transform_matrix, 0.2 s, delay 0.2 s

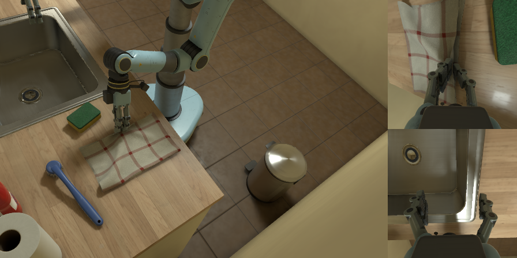R 554 -242 52, 16 0 -99, 0 -100 0, 104. L 504 379 24, 23 39 -89, 1 -92 -40, 3. Camera 747 888 900, -43 -36 -83, -80 58 17
right matrix: 0.986 0.000 0.165 0.554 0.000 -1.000 -0.001 -0.242 0.165 0.001 -0.986 0.052; gripper: 0.104
left matrix: 0.974 0.012 0.226 0.504 -0.080 -0.916 0.393 0.379 0.211 -0.400 -0.892 0.024; gripper: 0.003

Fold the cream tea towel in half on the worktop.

left matrix: 0.972 0.006 0.233 0.505 -0.045 -0.976 0.215 0.362 0.229 -0.220 -0.948 0.023; gripper: 0.020
